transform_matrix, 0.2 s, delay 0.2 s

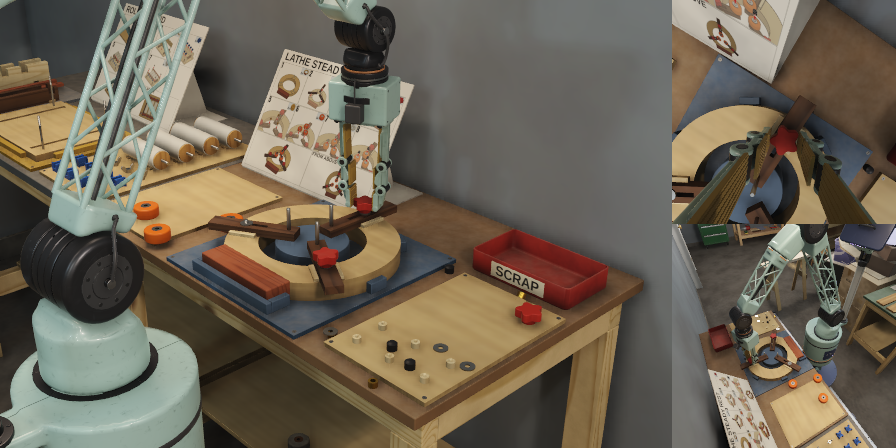R 67 -627 91, 0 0 -100, -91 -41 0, 43. Camera -1154 538 827, 67 -60 -43, -67 -74 -1
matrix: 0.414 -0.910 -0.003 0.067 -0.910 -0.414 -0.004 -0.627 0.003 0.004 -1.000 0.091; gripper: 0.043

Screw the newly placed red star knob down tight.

matrix: 0.283 -0.959 -0.003 0.067 -0.959 -0.283 -0.004 -0.627 0.003 0.004 -1.000 0.091; gripper: 0.058
